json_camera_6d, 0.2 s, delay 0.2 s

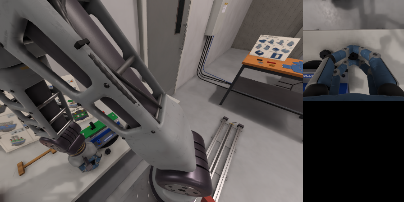R -277 292 494, 1 75 67, -67 50 -55, 0, tips 20 -4 146, 18 2 146, -18 3 145, -18 -3 146. Base. Camera 564, 0 -75 -66
{"arm": {"position": [-0.277, 0.292, 0.494], "rotation": [0.740, 0.443, -0.506, -0.673, 0.498, -0.547], "gripper": 0.000, "thumb": [0.020, -0.004, 0.146], "index": [0.018, 0.002, 0.146], "middle": [-0.018, 0.003, 0.145], "ring": [-0.018, -0.003, 0.146]}, "base": [0.000, 0.000, 0.000]}

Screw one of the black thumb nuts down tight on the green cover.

{"arm": {"position": [-0.292, 0.219, 0.463], "rotation": [0.957, 0.189, -0.220, -0.290, 0.636, -0.715], "gripper": 0.000, "thumb": [0.019, 0.003, 0.143], "index": [0.018, -0.009, 0.140], "middle": [-0.018, -0.008, 0.140], "ring": [-0.018, 0.009, 0.140]}, "base": [0.000, 0.000, 0.000]}
